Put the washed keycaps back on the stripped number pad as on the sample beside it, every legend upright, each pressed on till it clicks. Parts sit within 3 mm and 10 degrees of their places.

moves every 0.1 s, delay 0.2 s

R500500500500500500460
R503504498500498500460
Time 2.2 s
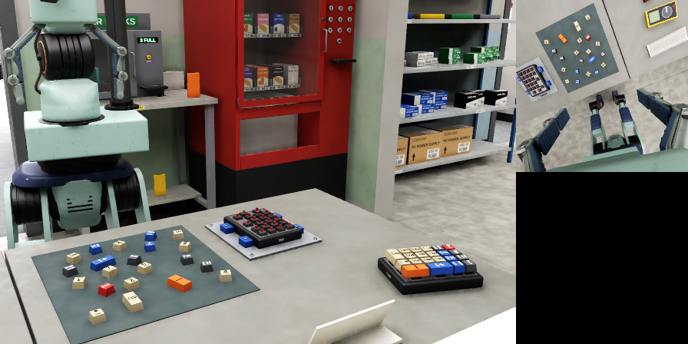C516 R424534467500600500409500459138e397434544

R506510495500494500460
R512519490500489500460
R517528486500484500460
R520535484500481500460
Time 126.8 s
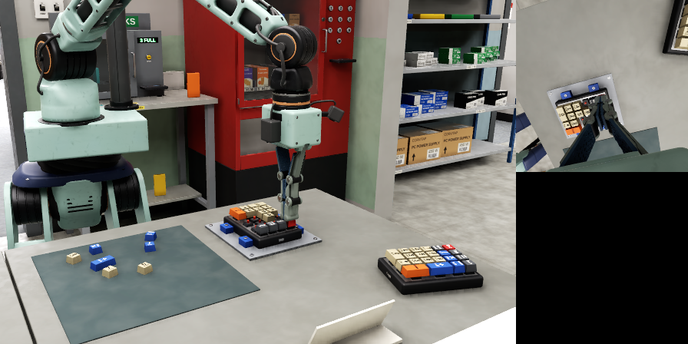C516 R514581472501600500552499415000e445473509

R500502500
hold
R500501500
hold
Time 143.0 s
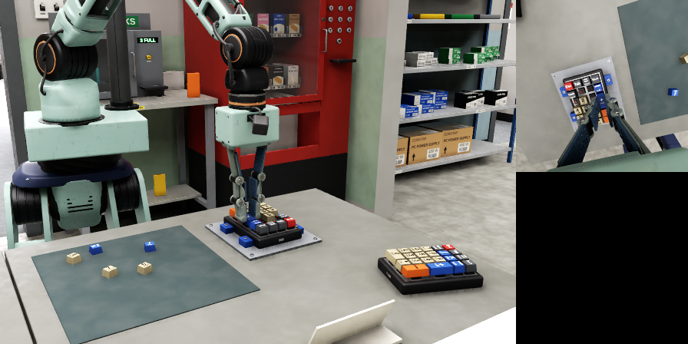C516 R496582475501600500415501448014e443461521

R499508500
R499504499
R499501499
R499500500
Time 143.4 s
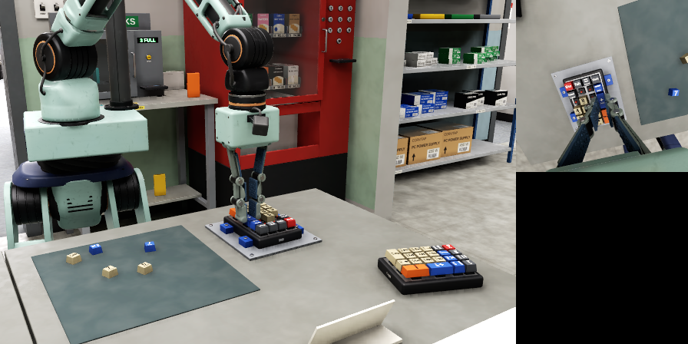C516 R496582475501600500415501448014e443461521

hold
hold
R499500500500500500510
R499500500500500500507
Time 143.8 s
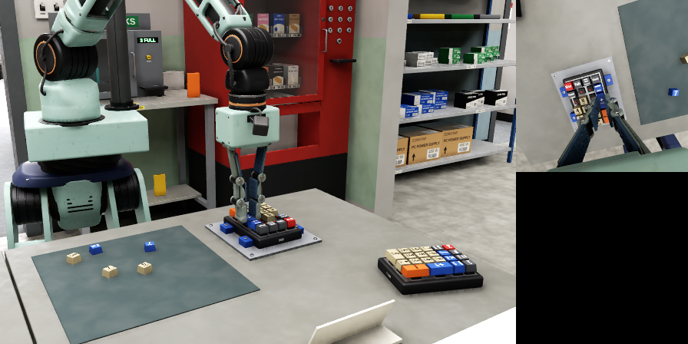C516 R496582475500600500415500448014e443461522

hold
hold
hold
hold
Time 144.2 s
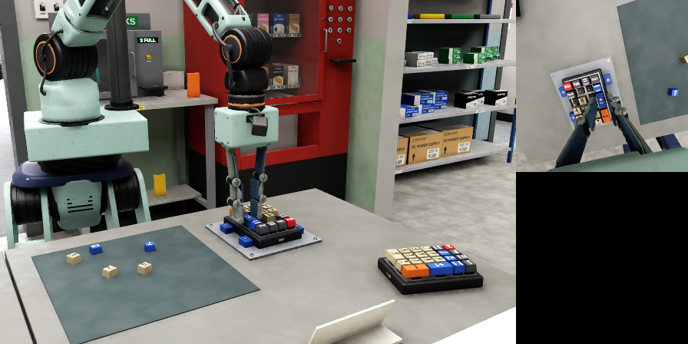C516 R496582475500600500415500448025e443461521

hold
hold
R500493499
R499487499500501500500
R492489494500505500500
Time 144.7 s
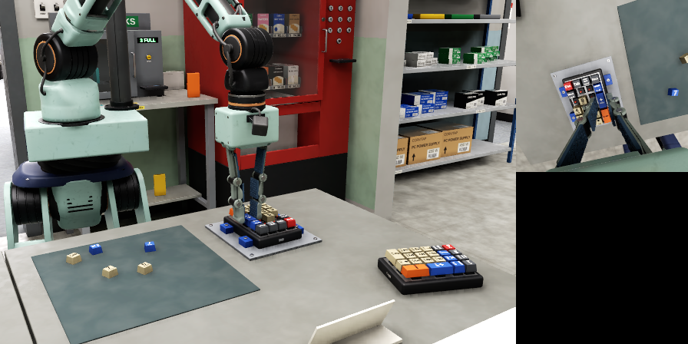C516 R496582475500600500415500448022e443461522

R484495488500510500500
R473497480500517500500
R464497474500523500500
R457498468500527500500
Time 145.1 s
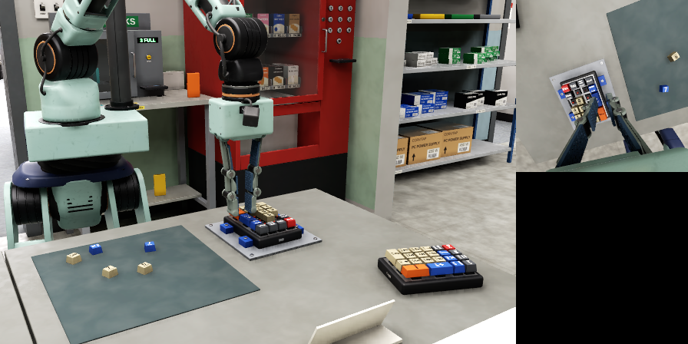C516 R493578473500600500412500452022e440459522

R455500467500529500500
R454500467500529500500
R453500467500529500500
R453502466500529500500
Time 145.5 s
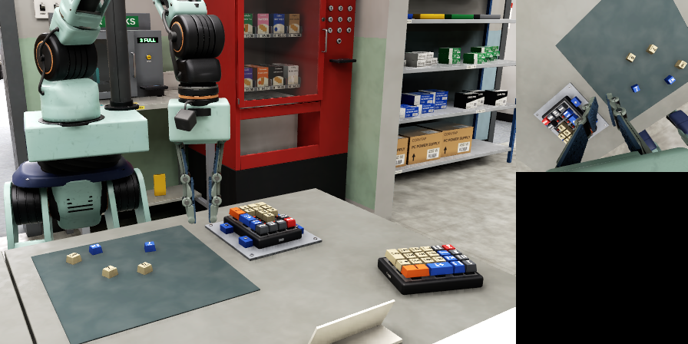C516 R475578459501600500400501493022e435457518

R454505466500529500500
R461512471500525501500
R469518478500520501500
R480517486499513500500
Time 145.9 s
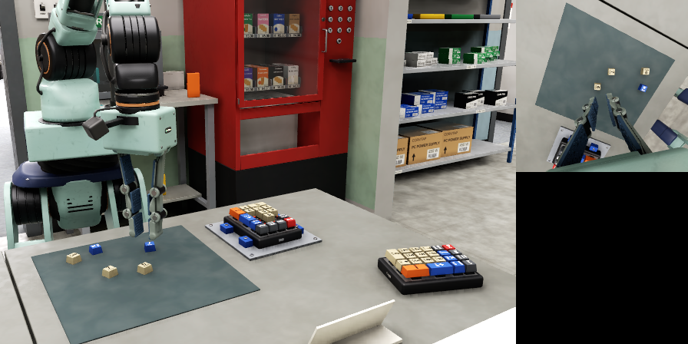C516 R454579444501600500407501536022e430459511

R488511491499507500500
R494505496
R499502499500501500500
hold
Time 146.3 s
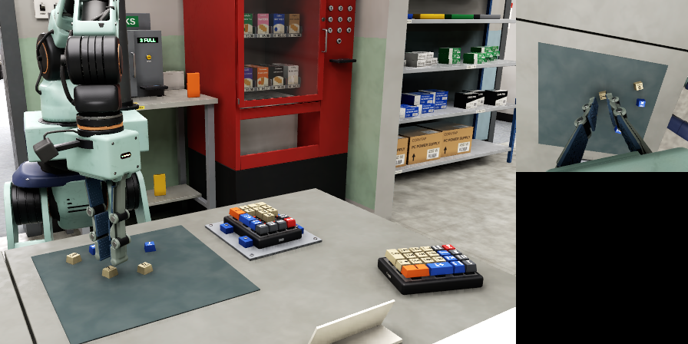C516 R445585437501600500417500556022e429463505

hold
hold
R500504501500501500500
R500508502500502500500
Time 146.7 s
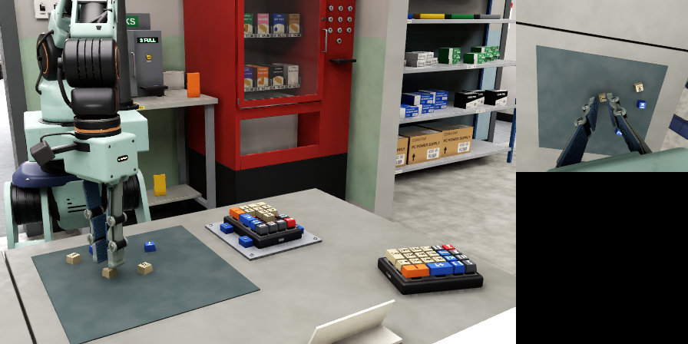C516 R444586436501600500418500557022e429463504

R500509501
R500507500
R500504500
hold
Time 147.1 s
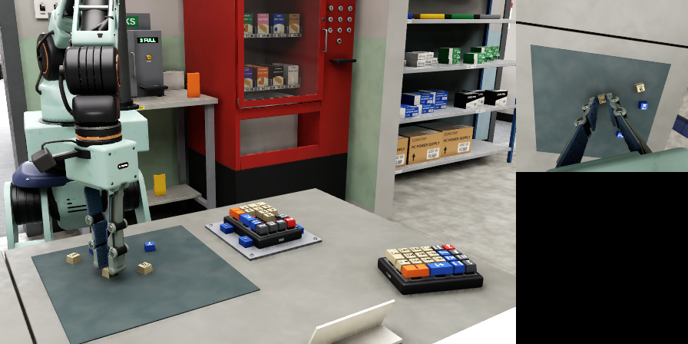C516 R444589437501600500419500558022e429465504

hold
R500500500500500500489
hold
hold
hold
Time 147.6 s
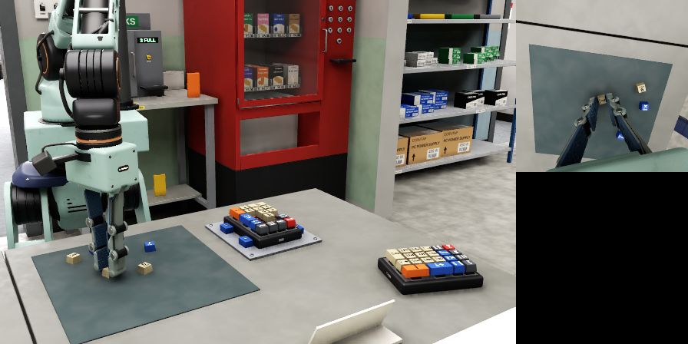C516 R444589437501600500419500558019e429465503

hold
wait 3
R500494500
R501488501500499500500
R506484505500493500500
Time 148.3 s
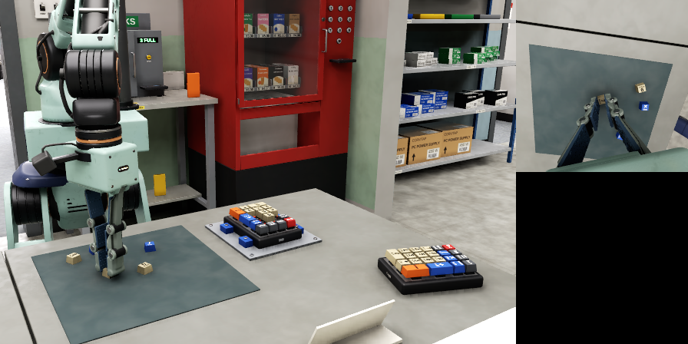C516 R444589437501600501419500558015e429465503

R513483509500484501500
R522481514500474501500
R529481518500466500500
R534487521500460500500
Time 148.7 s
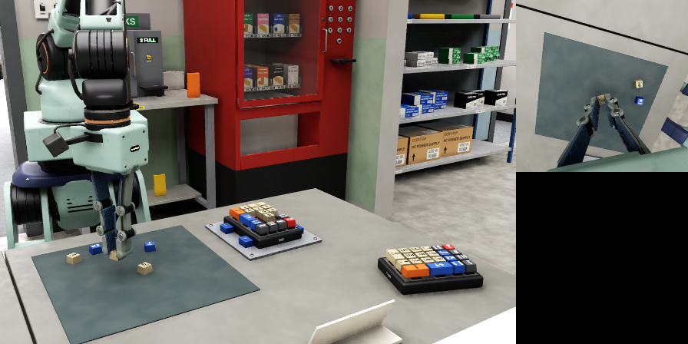C516 R448582440500600500410500543015e429461507

R536493523501457500500
R537498524501457500500
R537500524500457500500
R536500524500456500500
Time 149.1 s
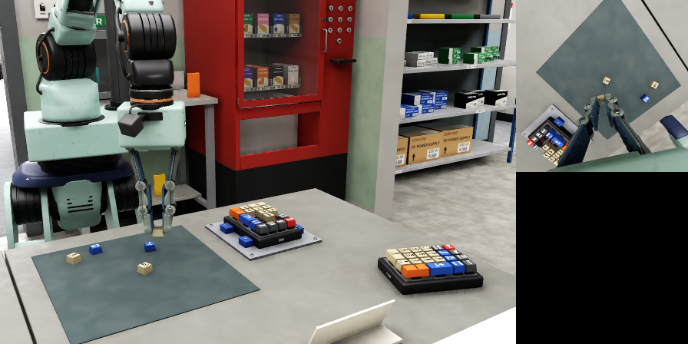C516 R463577449500600500402500482015e429457512

R537500524500456500500
R537500524501456500500
R537501524501456500500e510505503
R537501524500456499500
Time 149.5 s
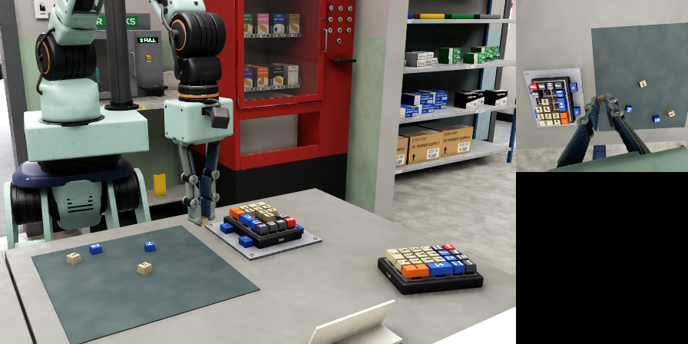C516 R479577460500600500434500425015e431457514

R537501525500456499500
R536500523500456499500
R536502523500457500500
R531504520500463500500
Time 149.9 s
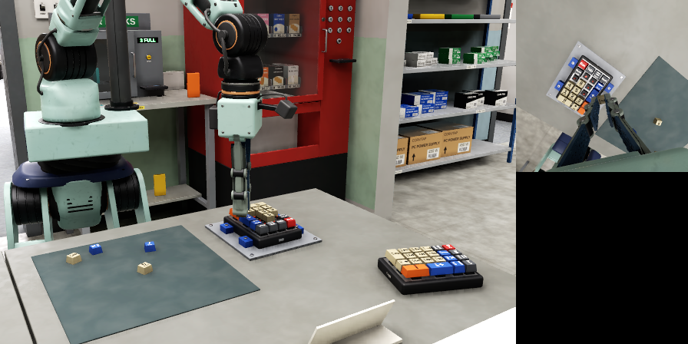C516 R495577471500600500496500400015e435460515

R525504517500470500500
R516503511500480499500
R509502506500489499500
R504501502
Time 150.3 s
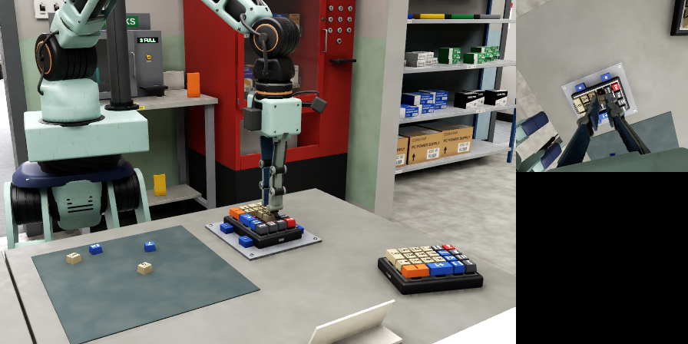C516 R508578479500600500546500411015e440464514

R501500501500499500500
R500500500
hold
hold
R500502500500499500500
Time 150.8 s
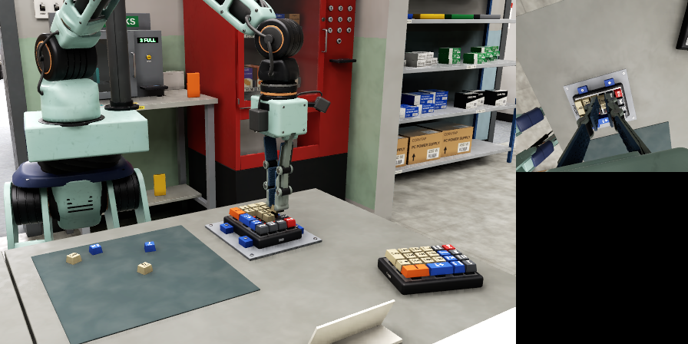C516 R509578480501600500552500415015e441465514

R500505499500498500500
R500506499
R500504500
R500502500
R500501500500500500510
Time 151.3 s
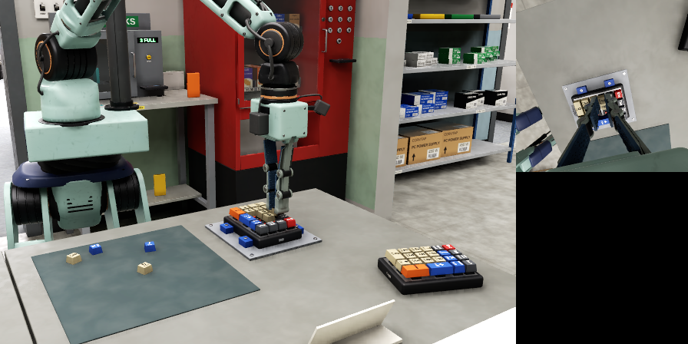C516 R509580480501600500553500415015e441466513

R500501500500500500506
hold
hold
hold
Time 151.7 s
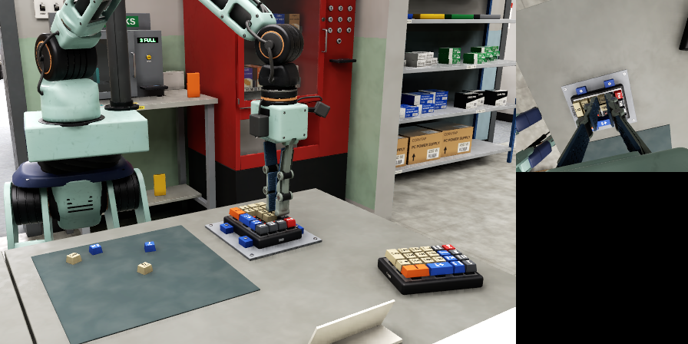C516 R509581480501600500553500415021e441466513

hold
R500498500
R500497501500500500486
R501497500
hold
R500500500
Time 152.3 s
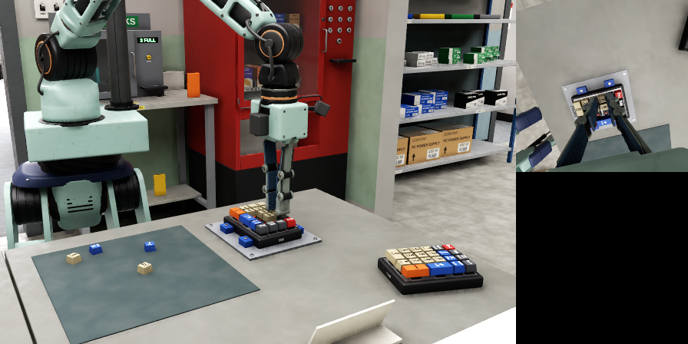C516 R509580480501600500553500415021e441466513

hold
hold
hold
R500502500
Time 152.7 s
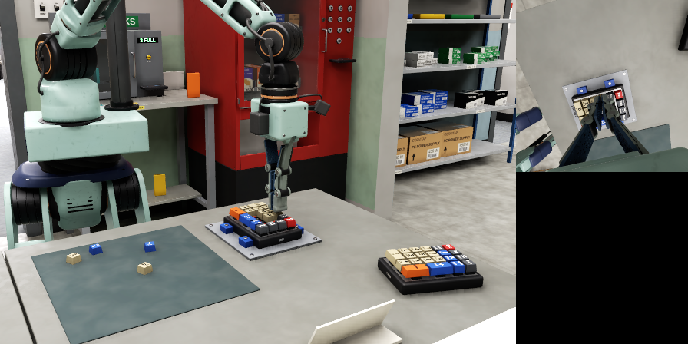C516 R509580480501600500553500415004e441466513

R500504500
R500506500
R500506500
R500507500
R500509500
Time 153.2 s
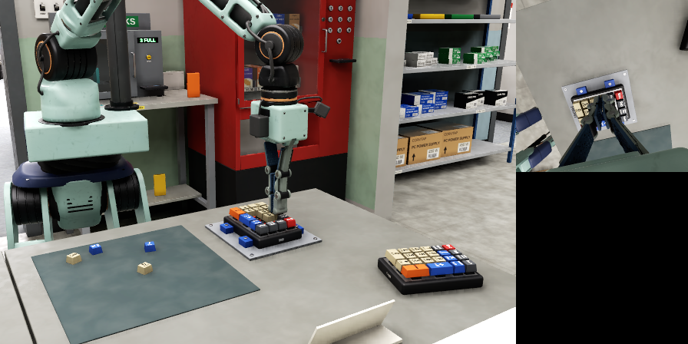C516 R509581480501600500553500415003e442466513

R500509500
R500509500501500501497
R500505499
R500502500
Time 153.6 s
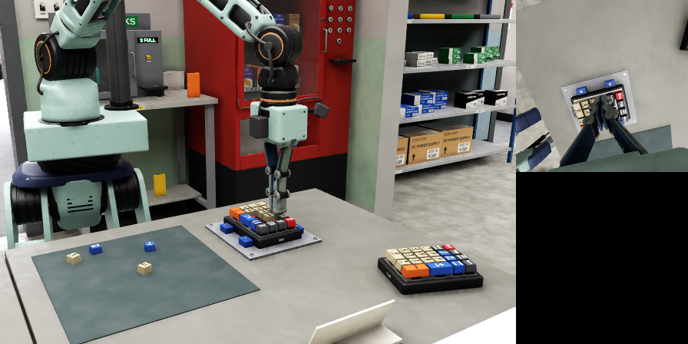C516 R509581480501600500553499415000e442466513

R500501500
hold
hold
hold
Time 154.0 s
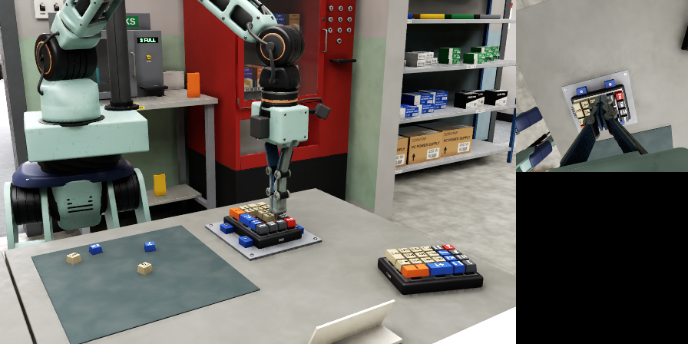C516 R509581480500600500553500415000e442467513

hold
R500495500500500500506
R499489499500500500516
R492490497500501500500
R482495494500502500500
R471497489500503500500
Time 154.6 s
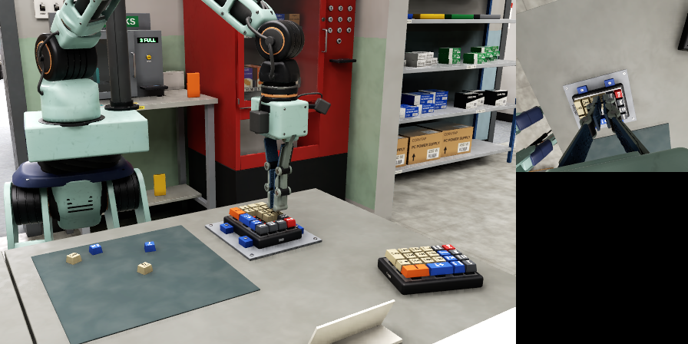C516 R509578480500600500553500415013e441466513

R462497486500505500500
R456498484500506500500
R452499483500506500500
R451499483500505500500
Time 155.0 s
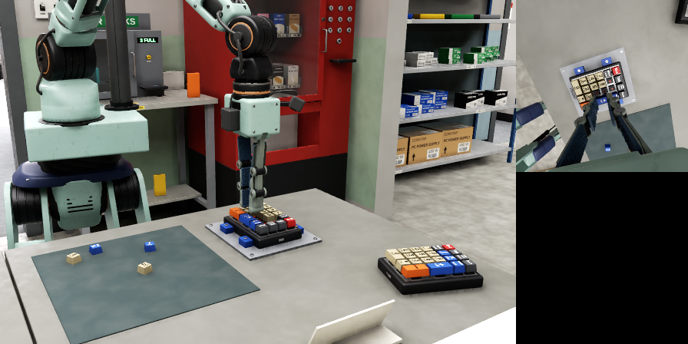C516 R495577475500600500548500412022e434460513

R451500483500505500500
R450503482500506501500
R451507483501506501500
R459515485501505500500
